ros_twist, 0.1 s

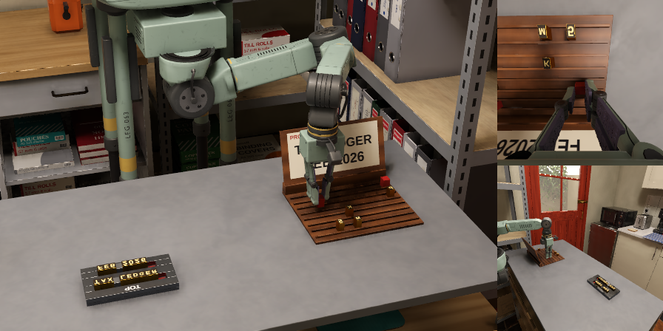R 601 184 48, 0 0 -100, -5 -100 0, 16. Base. Camera 1943 -467 998, -81 29 -51, 34 94 0

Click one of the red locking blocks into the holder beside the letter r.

twist: {linear: {x: 0.017, y: -0.045, z: 0.111}, angular: {x: 0.00, y: -0.01, z: -0.22}}
gripper: {position: 0.009}
cmd_vel: {linear: {x: 0.000, y: 0.000}, angular: {z: 0.00}}
